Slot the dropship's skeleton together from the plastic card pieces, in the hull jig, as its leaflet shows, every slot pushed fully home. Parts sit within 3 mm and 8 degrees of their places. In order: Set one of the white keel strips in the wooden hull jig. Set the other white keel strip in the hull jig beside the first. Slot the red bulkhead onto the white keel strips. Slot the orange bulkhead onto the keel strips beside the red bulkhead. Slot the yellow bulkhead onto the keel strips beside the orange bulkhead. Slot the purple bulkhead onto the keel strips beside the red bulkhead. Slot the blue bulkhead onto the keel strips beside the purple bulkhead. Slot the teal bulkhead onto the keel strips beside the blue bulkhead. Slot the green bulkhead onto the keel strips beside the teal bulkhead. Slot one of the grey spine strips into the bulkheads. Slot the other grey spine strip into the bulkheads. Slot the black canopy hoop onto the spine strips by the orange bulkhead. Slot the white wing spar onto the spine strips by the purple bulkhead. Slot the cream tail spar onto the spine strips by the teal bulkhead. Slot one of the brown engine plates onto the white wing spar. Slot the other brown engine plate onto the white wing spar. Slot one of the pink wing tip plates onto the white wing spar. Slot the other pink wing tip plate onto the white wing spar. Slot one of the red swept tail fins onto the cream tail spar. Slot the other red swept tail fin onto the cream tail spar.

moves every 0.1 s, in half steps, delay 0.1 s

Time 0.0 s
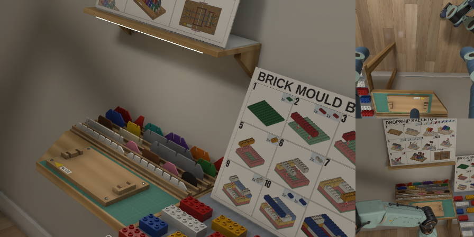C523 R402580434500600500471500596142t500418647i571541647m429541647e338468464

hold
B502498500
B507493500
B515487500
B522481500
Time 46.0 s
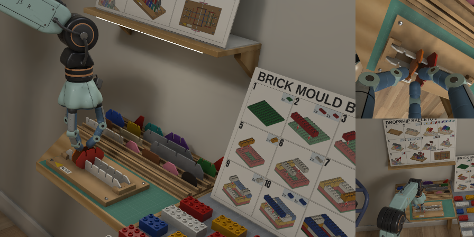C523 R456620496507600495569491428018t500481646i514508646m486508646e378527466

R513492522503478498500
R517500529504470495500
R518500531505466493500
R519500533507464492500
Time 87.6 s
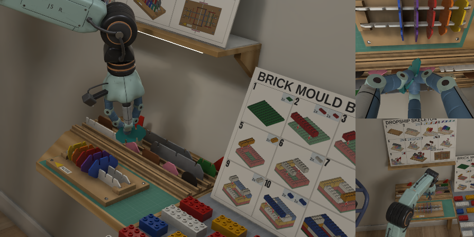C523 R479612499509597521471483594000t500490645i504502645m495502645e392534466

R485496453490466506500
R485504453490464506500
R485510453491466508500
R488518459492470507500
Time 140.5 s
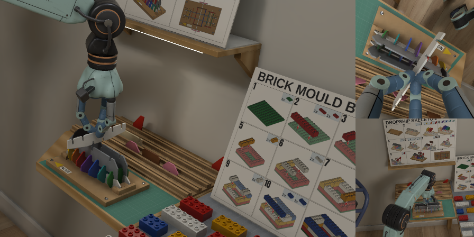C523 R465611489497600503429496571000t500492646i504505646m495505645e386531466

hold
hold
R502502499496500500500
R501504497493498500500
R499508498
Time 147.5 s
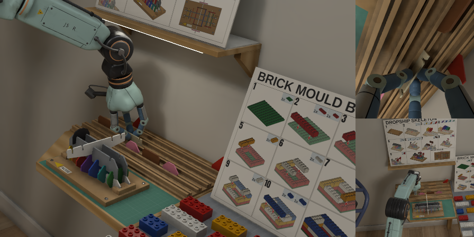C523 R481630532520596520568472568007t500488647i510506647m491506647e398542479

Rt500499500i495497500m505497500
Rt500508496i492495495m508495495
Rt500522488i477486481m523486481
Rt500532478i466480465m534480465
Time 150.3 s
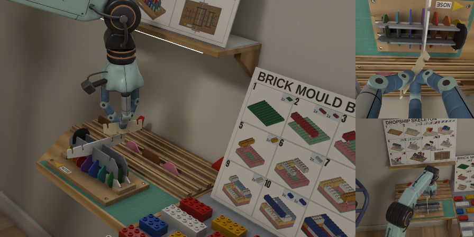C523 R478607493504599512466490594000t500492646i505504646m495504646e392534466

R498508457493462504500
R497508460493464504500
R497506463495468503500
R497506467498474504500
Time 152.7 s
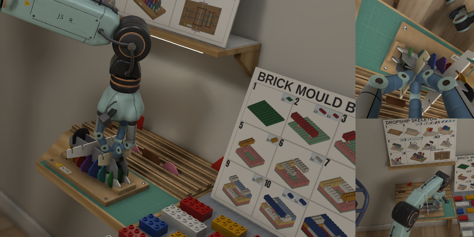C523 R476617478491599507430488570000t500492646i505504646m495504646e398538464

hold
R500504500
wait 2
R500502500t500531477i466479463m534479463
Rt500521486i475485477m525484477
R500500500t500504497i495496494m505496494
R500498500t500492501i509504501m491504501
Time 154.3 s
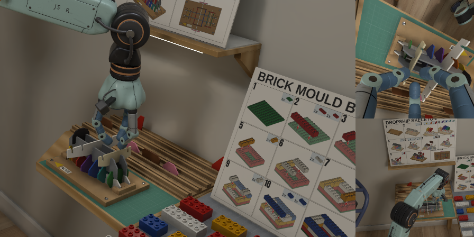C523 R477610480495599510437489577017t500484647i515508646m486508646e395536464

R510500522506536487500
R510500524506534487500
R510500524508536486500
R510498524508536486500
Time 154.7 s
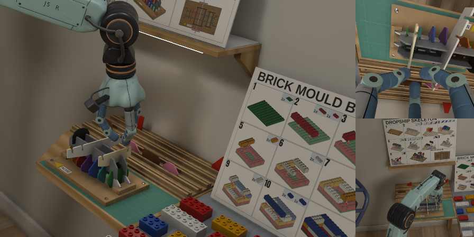C523 R480610486510598515461490591017t500484647i515508646m486508646e389533464

R509498523506534487500
R510500524506534487500
R511500523506534487500
R510500524506536487500
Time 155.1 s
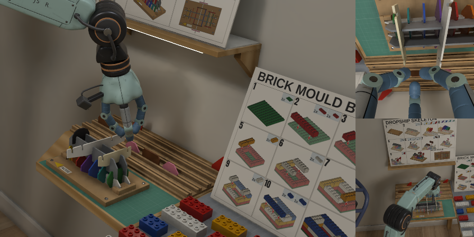C523 R482610490522596516482488598017t500484647i515508646m486508646e386531464

R510500524505536488500
R511500526505534488500
R511502526504536486500
R511504526504536486500
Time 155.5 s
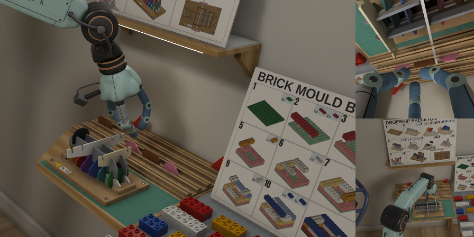C523 R485610496534593512507485599017t500484647i515508646m486508646e383530465

R511506526505536488500
R511510526505536488500
R511510526503536489500
R511512526503536489500
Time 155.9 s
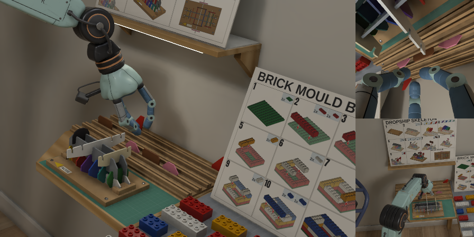C523 R488611501545589503532480593017t500484647i515508646m486508646e383530468

R512512528503538489500
R511510526504538491500
R510510524502534492500
R509512520502530492500
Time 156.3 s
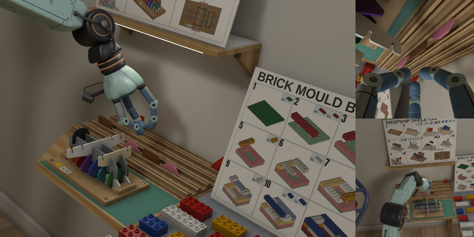C523 R491613507552585490557475579017t500484647i515508646m486508646e388533473

R508512518501524495500
R505514513501518497500
R504518507500510500500
R501520502498502501500
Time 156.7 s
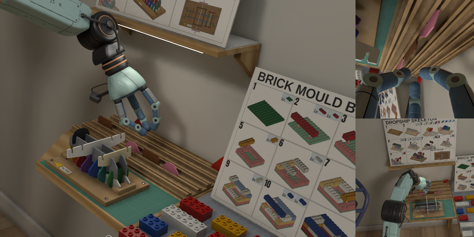C523 R492616510552583482567472569017t500484647i515508646m486508646e391536477

R500512500497500502500
hold
hold
R502500499504498502500
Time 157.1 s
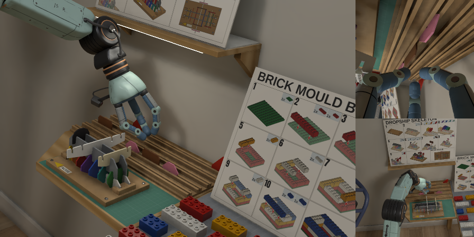C523 R492618510551584480568474568017t500484647i515508646m486508646e392537478

R502500496505498504500
R503500494507498508500
R503500494511496512500
R507500492516494516500
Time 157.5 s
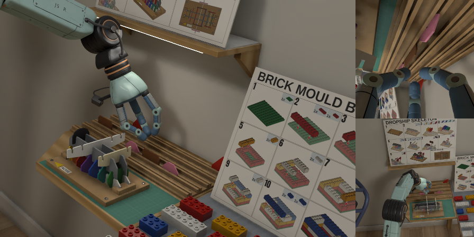C523 R493618509549586484568474568017t500484647i515508646m486508646e393537477

R510498490519494517500
R512502489523492519500
R512502489527490523500
R513504486527490523500
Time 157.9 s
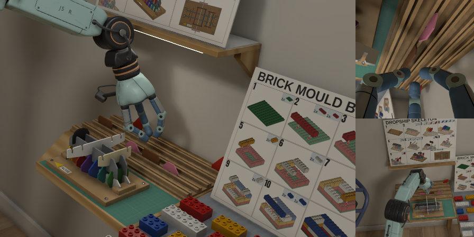C523 R494619508538593499568473568016t500484647i515508646m486508646e395538474

R513506486526490524500
R512508489526490524500
R514508488528490525500
R513510486527490526500
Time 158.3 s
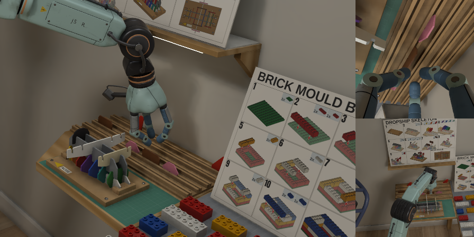C523 R496620506520596519568473568016t500484647i515508646m486508646e402543471

R512512489526490524500
R511512491523490524500
R508512491519490521500
R508512493513492518500
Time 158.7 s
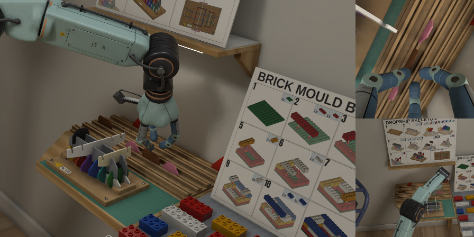C523 R498622504500593538568472568016t500484647i515508646m486508646e414553467

R506510494509496516500
R505506497507498512500
R503504498504498507500
hold
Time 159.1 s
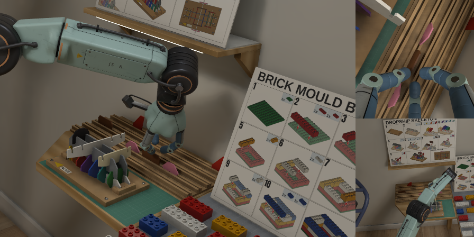C523 R499624503487588545568475568016t500484647i515508646m486508646e421562465

hold
hold
R500504500499500503500
R501508502498500504500
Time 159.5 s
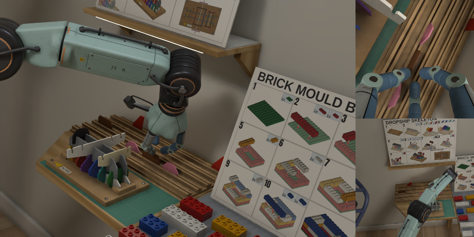C523 R499624503486588545568476569016t500484647i515508646m486508646e423564465

R501516502494500506500
R501520502492500507500
R501518502492498509500
R501514502493498508500
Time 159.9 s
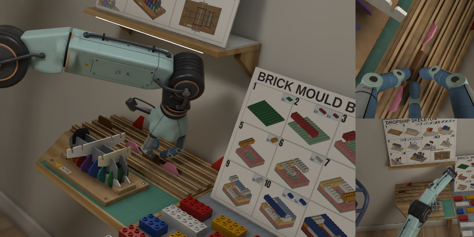C523 R499627503482589542569481570016t500484647i515508646m486508646e425567466

R501510502495500507500
R501506502496500505500
hold
R500502500
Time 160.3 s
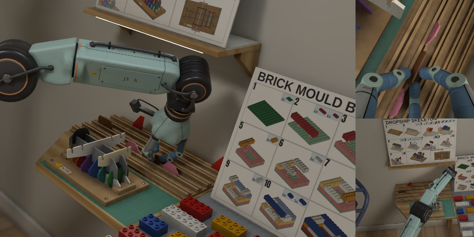C523 R499629503477590538570488571016t500484647i515508646m486508646e428574467

hold
Rt500505500i496498500m504498500
hold
Rt500505500i496498500m504497500
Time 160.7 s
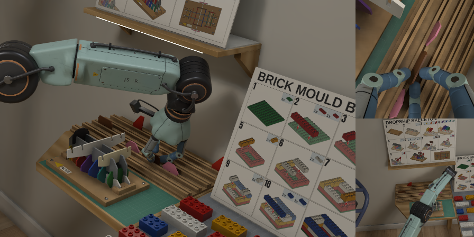C523 R499629503477590538570488571015t500485647i514508646m487508647e428574467

Rt500505500i496498500m504497500
Rt500503500i496497500m504497500
Rt500500499i496497500m500500499
Rt500499499i495496499m500500499
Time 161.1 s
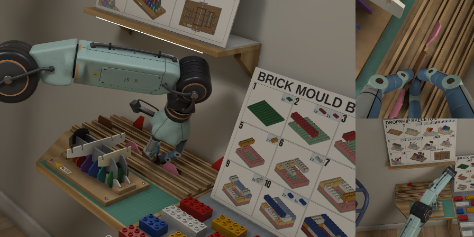C523 R499629503477590538570488571006t500490647i510506647m491506647e428574467

Ri495496499
Rt500514493i485491489m516490490
Rt500526484i472483475m530483476
Rt500534476i465479461m537479463
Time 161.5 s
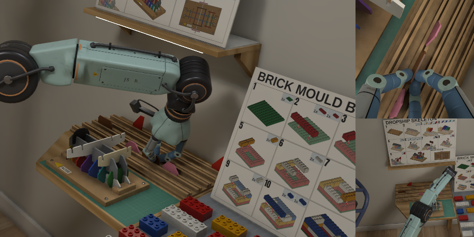C523 R499629503477590538570488571000t500490646i505504646m493504645e428574467

Rt500532476
Ri466479463
Rm534480465
R501498502502500499500
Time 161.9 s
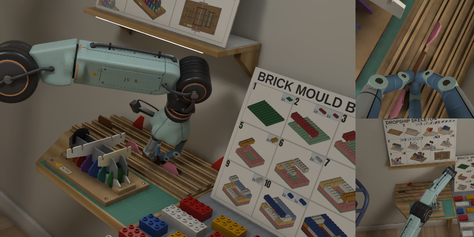C523 R499629503477590538570488571000t500491646i505504645m495504644e428574467

R500496500503500498500
R500492500506500494500
R500486500508500491500
R496478498510500490500
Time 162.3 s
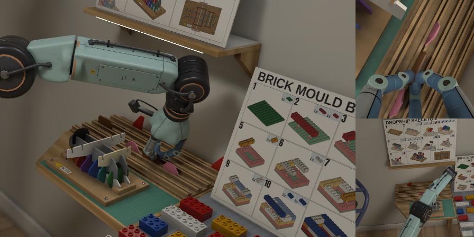C523 R499628503480589540569484570000t500491646i505504645m495504644e427572467

R489466493510500490500
R476450486
R462432483498500501500
R456424479492500507500
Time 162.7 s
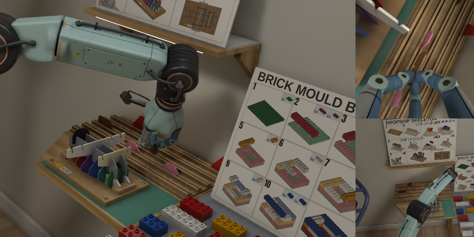C523 R494617501484588545568477570000t500492645i505504645m495504644e419558464

R453422479490500510500
R447442477487500514500
R441470474486500515500
R446496478487500514500
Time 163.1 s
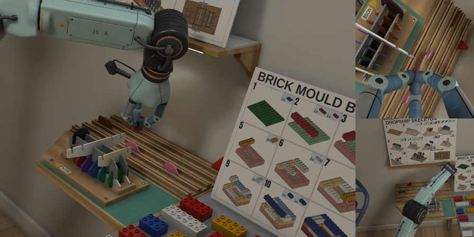C523 R484605496478590538570488571000t500492645i505504645m495504644e413552464

R459508482490498510500
R474512487493498508500
R488514495496500505500
R497514499
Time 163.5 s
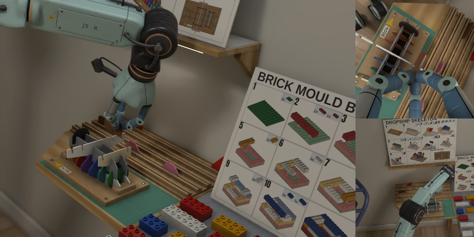C523 R476607492471590532570497571000t500492645i505504645m495504644e409547464

hold
hold
hold
R501502502502500499500
R499504503502498496500
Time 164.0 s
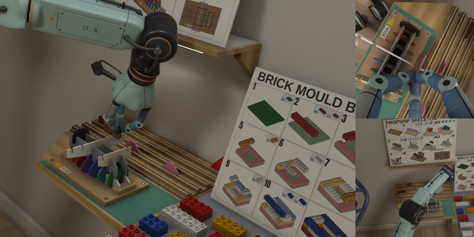C523 R476608492471590532570498571000t500492645i505504645m495504644e409547464

R499506503
R498510501
R500512500
R500510500
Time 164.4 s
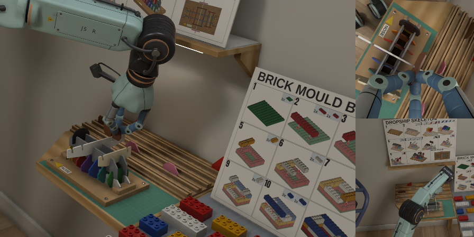C523 R476610493472590532569496572000t500492645i505504645m495504644e408546464

R500510500
R500512500
R500512500
R500512500
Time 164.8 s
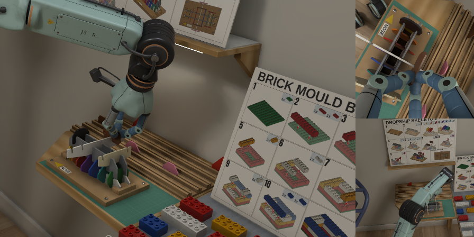C523 R476612493472590532570496572000t500492645i505504645m495504644e408546464

R500510500
R500508500
hold
R500502500
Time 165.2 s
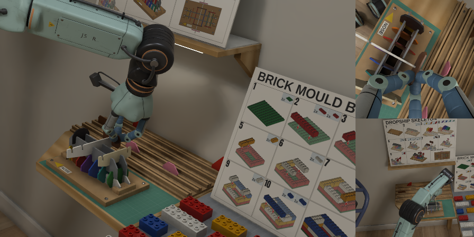C523 R476614493472590532569496572000t500492645i505504645m495504644e408547464

hold
hold
Rt500527481i470481469m530482471
Rt500512493i485491489m514491490
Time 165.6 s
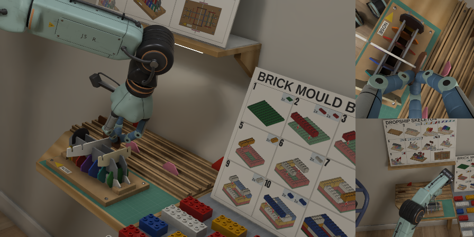C523 R476615493472590532570496572000t500492645i505504645m495504645e408547464

Rt500499500i501500500m499500500
Rt500497500i502501500m498501500
Rt500496500i504502500m497502500
Rt500493500i507503500m494503500
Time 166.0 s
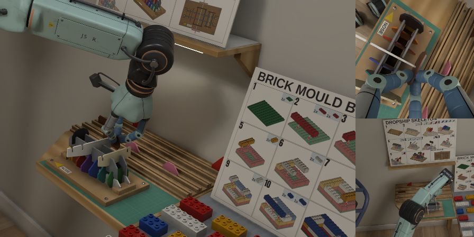C523 R476615493472590532570496572004t500488646i507506646m493505645e408547464

Rt500492500i507503500m494503501
Rt500496500m494502501
Ri504501500m496501501
R500498500i502501501
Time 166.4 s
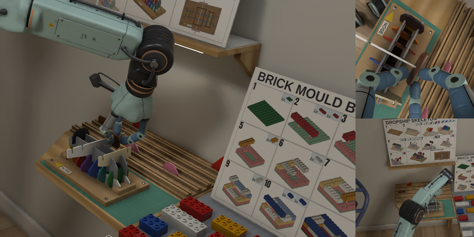C523 R476615493472590532570496572018t500481646i513509646m487508646e408547464

Rt500501501
R500492500
R500484500
R500470500
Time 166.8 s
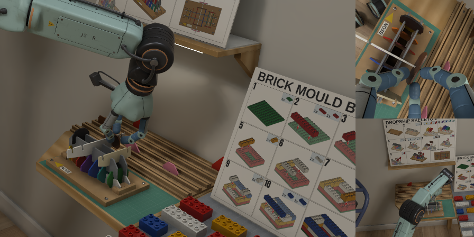C523 R476613493472590532570496572019t500482647i515509647m485508646e408546464

R501456502t500502500i499499500m501500501
R496460516498500492500t500504499i495497498m503498499
R488472539495500484500t500501500i499499500m501499501
R478486561490502476500m501500500
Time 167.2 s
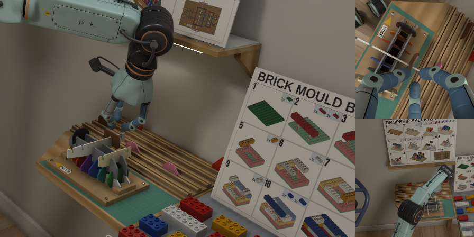C523 R476606495476592531569494572014t500485647i513508646m486508646e406545464

R475500577489504469500t500499500m499501500
R473512585489506465500
R473520585488506463500
R473524585488506463500
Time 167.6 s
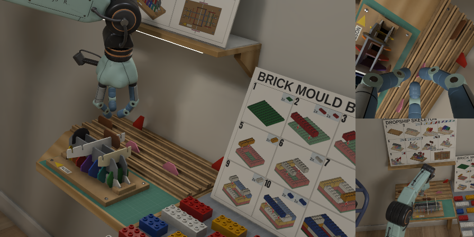C523 R471607512499597524569484570016t500484647i514508647m486508646e393535469

R472526583489508465500
R473528585489510465500
R473528585488510468500
R470530587490510467500
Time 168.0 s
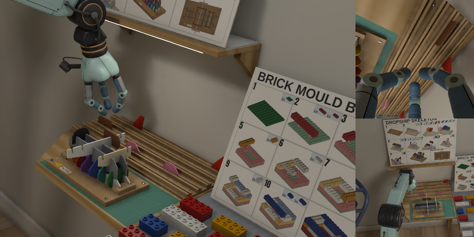C523 R465614532529595512567471568016t500484647i514508647m486508646e382531473

R471532586490512467500
R475526580485510474500
R481522571479510484500
R489518553474508499500
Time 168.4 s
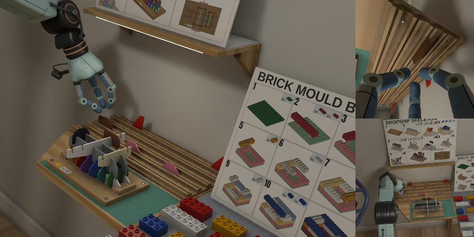C523 R461619547546589501566465567016t500484647i514508647m486508646e382533481

R493514536469504511500
R499512522472502516500
R500510516475500517500
R501510509480500517500
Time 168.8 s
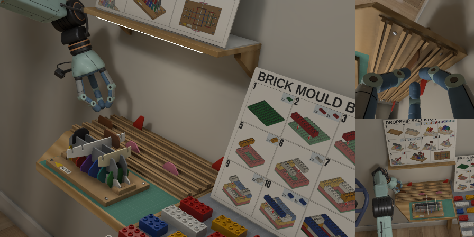C523 R460622554538590479570487571016t500484647i514508647m486508646e389545498

R502512503485500514500
R502510499490500510500
R500506500492500507500
hold
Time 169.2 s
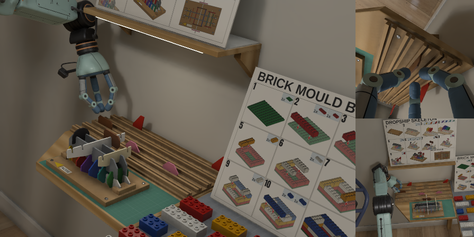C523 R459623554530591471570500571016t500484647i514508647m486508646e392550503

hold
hold
R502506499
R503512501
R501520502
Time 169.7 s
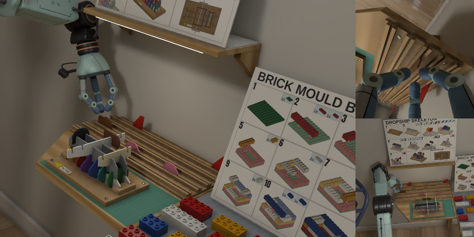C523 R460624554530591470570500571016t500484647i514508647m486508646e392551503

R500524500
R500520500
R500512500
R500506500
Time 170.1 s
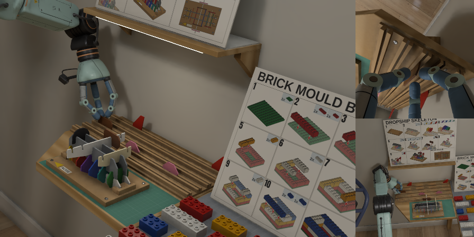C523 R460629554530591470570500571016t500484647i514508647m486508646e393552504

R500502500
hold
Rt500505500i495497500m504498500
hold
